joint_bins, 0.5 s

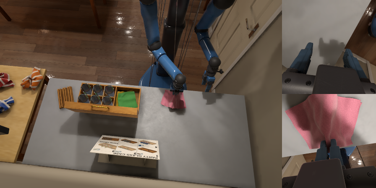R joints -36 12 84 0 -96 37, 428 41 915, 0 0 -100, -1 -100 0, 10. L joints 13 -22 124 5 -81 -93, 378 263 963, 38 0 -93, -91 -16 -37, 70. Torso joints 825. Base. Camera 1024 -166 2255, -39 -4 -92, -9 100 0

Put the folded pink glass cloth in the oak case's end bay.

139 126 155 128 103 117 16 128 128 128 128 128 128 190 128 128 128 128
